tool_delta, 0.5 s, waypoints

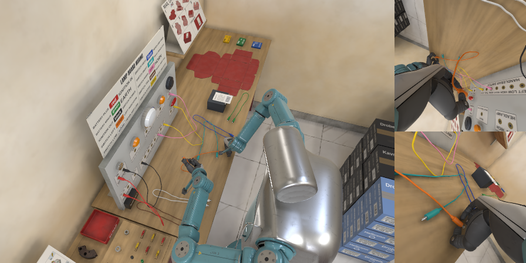R 178 1334 964, 0 100 0, -15 0 99, 11, tips 17 29 106, 18 65 107, 6 44 74. L -52 1128 775, -66 -1 76, -53 -71 -47, 1, tips 18 -35 106, 19 -56 107, 7 -45 62. Base. Camera 1329, 0 77 64, 100 0 0

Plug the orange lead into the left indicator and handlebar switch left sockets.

R499499503500500500491t501506500i501494500m500500499 L500500500500500500499t501492497i502509494m500500500 B500500500
